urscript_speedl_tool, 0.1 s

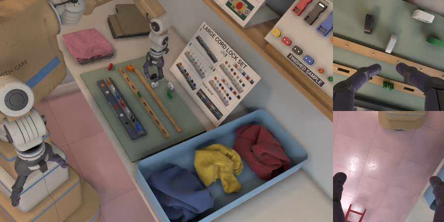R -211 803 413, 0 100 0, 63 0 77, 126, tips 0 -74 146, 0 74 147. L 87 1070 1123, -1 100 0, 79 1 -61, 22, tips 0 20 146, 0 -19 146. Base. Camera 1153, 11 75 65, 99 -14 0

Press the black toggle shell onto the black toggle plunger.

speedl(in_tool([0.000, 0.000, 0.000, 0.00, 0.00, 0.00]), a=5) # right
rq_move(0) # right
set_thumb([0.000, 0.000, 0.000]) # right
set_index([0.000, 0.000, 0.000]) # right
speedl(in_tool([0.150, -0.112, 0.036, 0.02, 0.06, 0.65]), a=5) # left
rq_move(211) # left
set_thumb([0.000, 0.000, 0.000]) # left
set_index([0.000, 0.000, 0.000]) # left
set_base([0.000, 0.000, 0.00])
